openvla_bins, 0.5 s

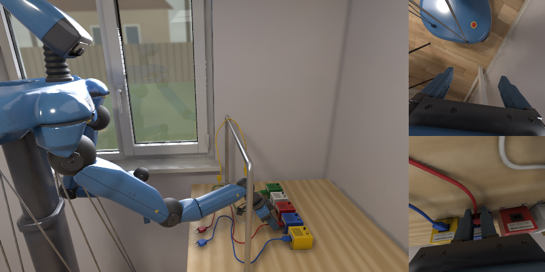R 296 375 1020, 60 76 27, -2 -32 95, 19. L -293 399 1222, 3 95 32, -27 -30 92, 94. Base. Camera 1595, -3 -95 -32

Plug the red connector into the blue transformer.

140 127 128 128 128 128 0 128 128 128 128 128 128 255 128 128 128
